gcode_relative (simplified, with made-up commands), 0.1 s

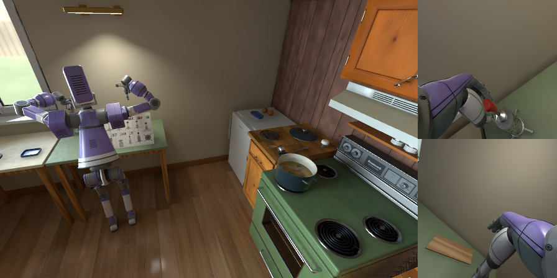R 358 -307 383, 17 0 -98, 98 0 17, 96, tips 15 -12 123, 21 106 124, 4 106 125, -13 107 122. L 575 212 214, 0 1 -100, -99 16 0, 22, tips 16 -28 124, 24 -64 125, 7 -64 125, -10 -42 56. Base. Camera -1569 -266 1039, 77 -35 -53, -41 -91 2

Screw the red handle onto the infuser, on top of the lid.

T2 G91 G1 X0.0 Y0.0 Z0.0 A-0.1 B0.1 C-9.7 S6.6
